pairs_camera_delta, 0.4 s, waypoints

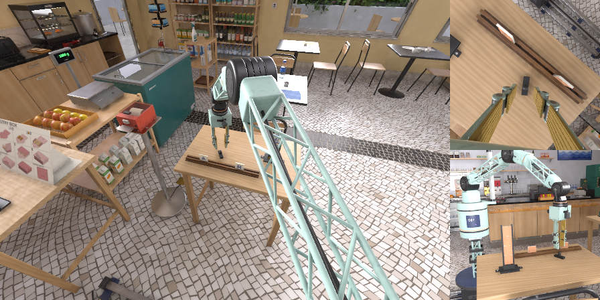R -28 -36 1193, 1 74 67, -97 16 -17, 50. Base. Camera 880, 0 -73 -68

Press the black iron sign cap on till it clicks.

position x=-2 y=+8 z=+8 rotation rx=+0.6 ry=-0.5 rz=+0.1 | base forward=+0 left=+0 turn_left=+0.0
